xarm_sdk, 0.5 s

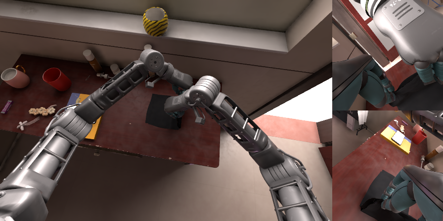R 426 1 860, 0 -17 -98, 3 98 -17, 0, tips 14 37 125, 22 51 126, 4 50 126, -12 47 122. L 534 -18 863, 0 -18 -98, 4 98 -18, 0, tips 15 -30 124, 21 -45 124, 5 -45 124, -13 -47 121. Camera 215 9 1450, 36 6 -93, 17 -99 0
right.set_servo_cartesian([426.5, 1.0, 860.1, -170.1, 0.0, 178.3])
right.set_gripper_position(0)
right.move_thumb(14.0, 36.9, 125.2)
right.move_index(21.6, 51.3, 126.0)
right.move_middle(3.5, 50.5, 125.9)
right.move_ring(-12.4, 46.8, 122.0)
left.set_servo_cartesian([533.5, -17.7, 862.9, -169.9, 0.1, 177.7])
left.set_gripper_position(0)
left.move_thumb(15.4, -30.1, 124.1)
left.move_index(21.1, -44.5, 123.6)
left.move_middle(4.7, -44.6, 124.3)
left.move_ring(-12.5, -46.9, 121.2)

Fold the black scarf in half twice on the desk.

right.set_servo_cartesian([426.5, 78.4, 826.2, -163.5, -0.1, 178.5])
right.set_gripper_position(5)
right.move_thumb(16.2, 53.7, 119.9)
right.move_index(20.5, 41.0, 122.5)
right.move_middle(4.1, 46.0, 123.7)
left.set_servo_cartesian([533.7, 61.6, 830.3, -163.1, 0.3, 178.1])
left.move_thumb(15.8, -42.8, 120.9)
left.move_index(20.2, -39.6, 121.1)
left.move_middle(4.4, -43.2, 123.5)
left.move_ring(-12.5, -47.5, 122.1)
